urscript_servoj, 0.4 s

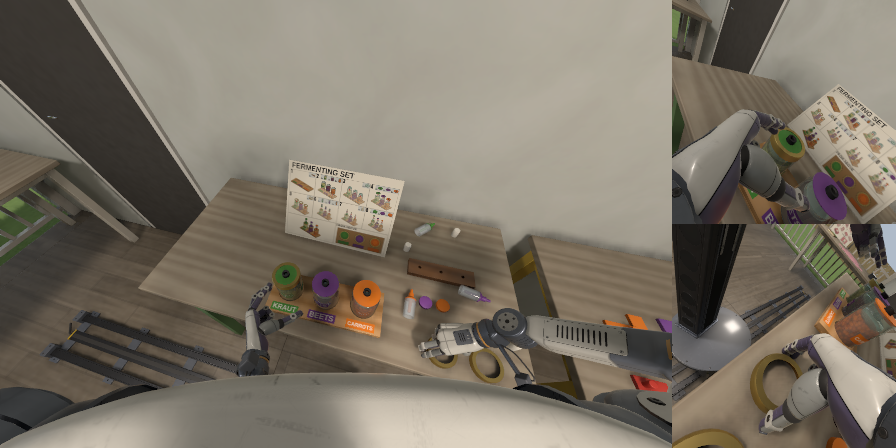R joints 33 75 -96 102 121 -25 -106, 237 -315 15, 0 -1 -100, -3 100 -1, 96, tips 15 -9 124, 24 102 125, 6 103 125, -10 41 66, -21 38 60. L joints -43 22 -26 124 95 34 -11, 331 142 174, 75 -57 -34, -61 -80 0, 96, tips 15 11 123, 24 -104 125, 6 -105 126, -10 -40 66, -21 -39 59. Torso joints 915. Base. Head 0 52. Camera 125 0 769, 62 0 -79, 0 -100 0
servoj([0.5704, 1.3080, -1.6781, 1.7888, 2.1050, -0.4303, -1.8527]) # right
rq_move(0) # right
set_thumb([0.015, -0.009, 0.124]) # right
set_index([0.024, 0.102, 0.125]) # right
set_middle([0.006, 0.103, 0.125]) # right
set_ring([-0.010, 0.041, 0.066]) # right
set_little([-0.021, 0.038, 0.060]) # right
servoj([-0.7539, 0.3851, -0.4500, 2.1614, 1.6602, 0.6005, -0.1972]) # left
rq_move(0) # left
set_thumb([0.015, 0.011, 0.123]) # left
set_index([0.024, -0.104, 0.125]) # left
set_middle([0.006, -0.105, 0.126]) # left
set_ring([-0.010, -0.040, 0.066]) # left
set_little([-0.021, -0.039, 0.059]) # left
set_torso([0.915])
set_base([0.000, 0.000, 0.0000])
set_head([-0.0016, 0.9070])

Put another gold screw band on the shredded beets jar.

servoj([0.5713, 1.3084, -1.6788, 1.7893, 2.1036, -0.4304, -1.8513]) # right
rq_move(70) # right
set_thumb([0.016, 0.006, 0.126]) # right
set_index([0.023, 0.095, 0.126]) # right
set_middle([0.006, 0.096, 0.126]) # right
set_ring([-0.010, 0.041, 0.063]) # right
set_little([-0.021, 0.040, 0.058]) # right
set_little([-0.021, -0.039, 0.060]) # left
set_base([0.000, 0.000, -0.0002])
